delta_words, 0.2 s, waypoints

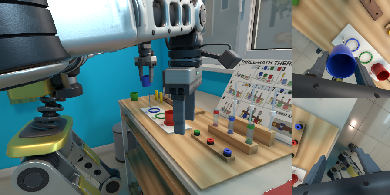R 78 152 342, 0 100 0, -48 0 -88, 68. L -7 143 884, 0 100 1, 78 1 -63, 54. Base. Camera 325, -1 26 96, 100 5 0

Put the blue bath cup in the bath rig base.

R right 0 tipaway 0 L right 28 down 16 near 33 tipaway 0 close 5 B500500500
